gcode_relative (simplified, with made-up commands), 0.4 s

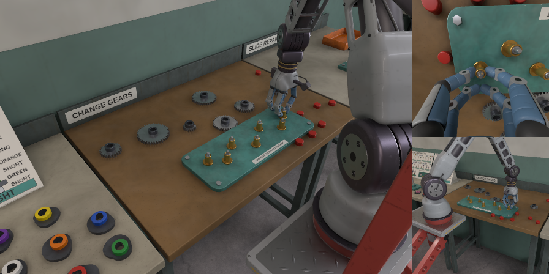R 675 -276 37, 1 0 -100, -1 100 0, 13, tips 18 -14 147, 18 16 147, -18 7 144, -18 -7 144. Base. Camera 169 477 608, 60 -50 -62, -64 -76 0

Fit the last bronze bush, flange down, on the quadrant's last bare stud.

G91 G1 X0.0 Y0.1 Z0.8 A0.0 B0.0 C0.0 S17.0
M100 (thumb) 0.0 -7.1 2.1
M100 (index) 0.0 10.2 3.2
M100 (middle) 0.0 3.4 0.7
M100 (ring) 0.0 -3.3 0.7
